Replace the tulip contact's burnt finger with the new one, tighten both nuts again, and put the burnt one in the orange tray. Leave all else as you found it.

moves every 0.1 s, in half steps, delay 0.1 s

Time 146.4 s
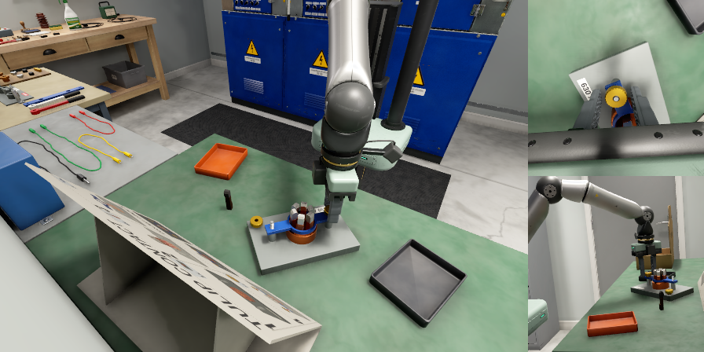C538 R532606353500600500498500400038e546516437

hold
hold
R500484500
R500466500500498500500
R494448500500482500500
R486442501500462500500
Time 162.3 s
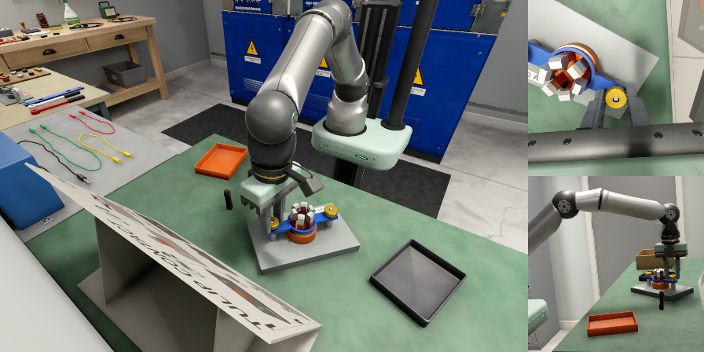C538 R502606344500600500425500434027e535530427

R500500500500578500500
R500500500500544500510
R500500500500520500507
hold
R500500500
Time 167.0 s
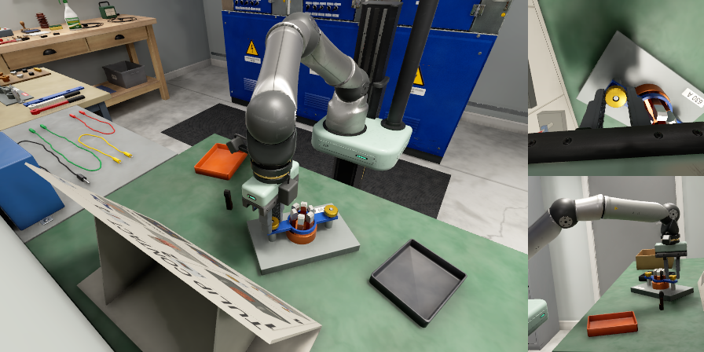C538 R502606344500600500567500574027e519537433

R500500500502616500500
R500500500500616500500
R500500500500616500500
R500500500500616500500e516492495
R500500500500616500500
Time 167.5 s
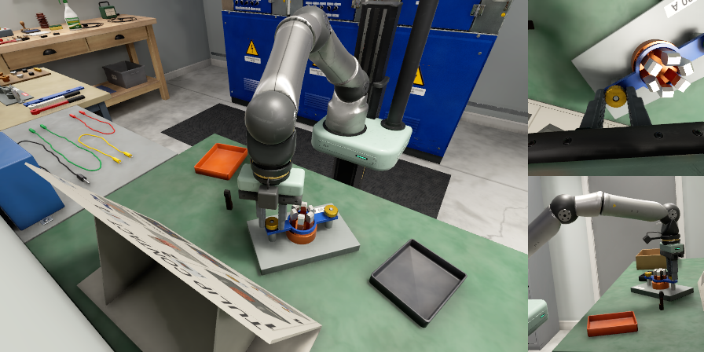C538 R502606344500600500596500472027e525534431

R500500500500616500500
R502502500500616500500
R502502500500616500500
R502502500500616500500
R502502500500614500500e516496493
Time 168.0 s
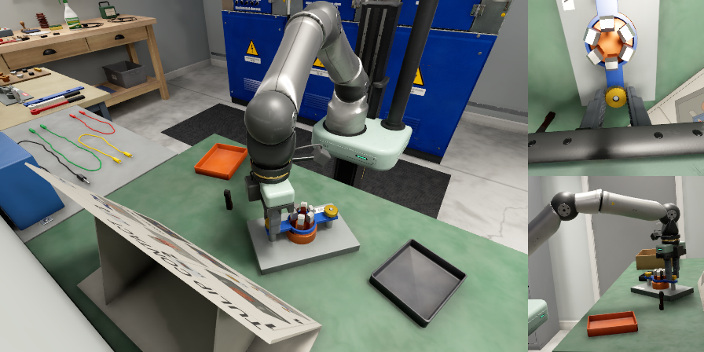C538 R502606344500600500516500401027e531532428

R502502500500616500500
R502502500500616500500
R502502500500616500500
R502502500500610500500
R500500500500578500500
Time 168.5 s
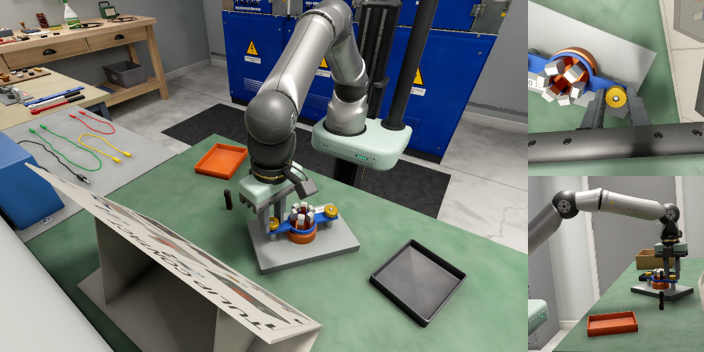C538 R502606344500600500418500443027e537530426

R500500500500544500510
R500500500500520500507
R500500500
hold
R500500500500490500500
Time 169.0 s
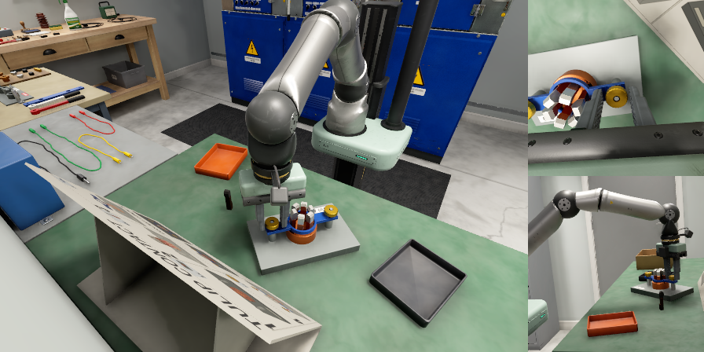C538 R502606344500600500402500481034e539530425

R500502500500450500500
R500502500500406500500e476504508
R500500500500388500500
R498498500500386500500
R500500500500384500500
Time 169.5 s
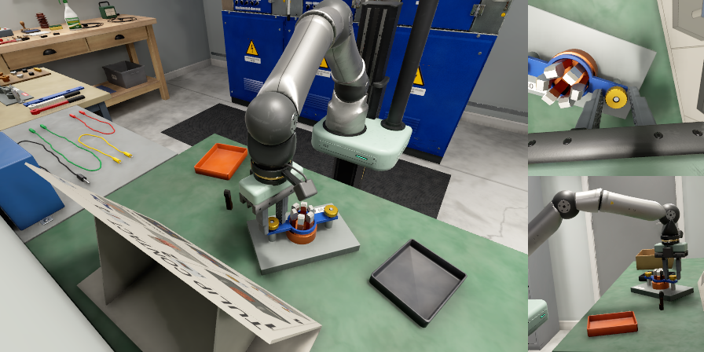C538 R502606344500600500430500428034e535531427

R500500500500384500500
R500500500500384500500
R500500500500384500500e473508508
R500500500500384500500
R500500500500384500500
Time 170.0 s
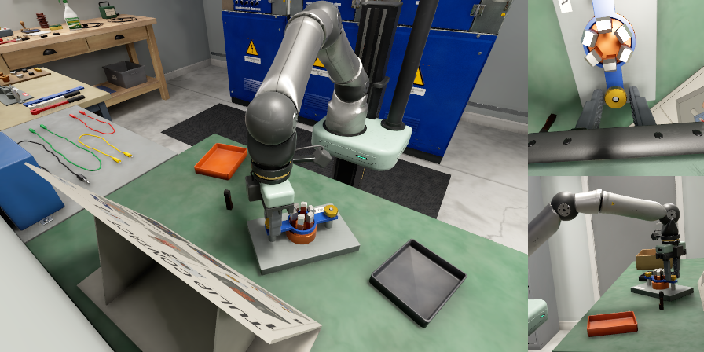C538 R502606344500600500535500406034e529532429

R500500500500384500500
R500500500500384500500
R500500500500386500500
R500502500500386500500e474516506
R500500500500384500500
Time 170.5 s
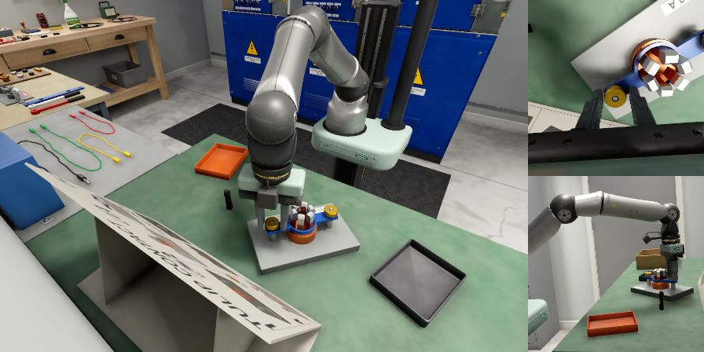C538 R502606344500600500600500490034e524534431

R500500500500384500500
R500500500500384500500
R498500500500384500500
R500500500500384500500
R500500500500384500500e478518506
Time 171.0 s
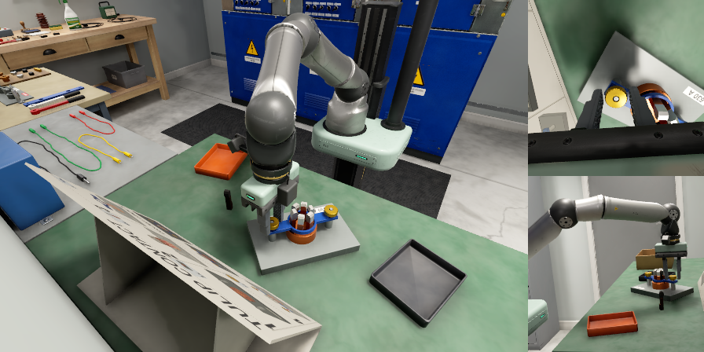C538 R502606344500600500552500585034e518538433

R500500500500384500500
R500502500500384500500
R502500500500384500500
R500500500500392500500
R498500500500422500500e486514503
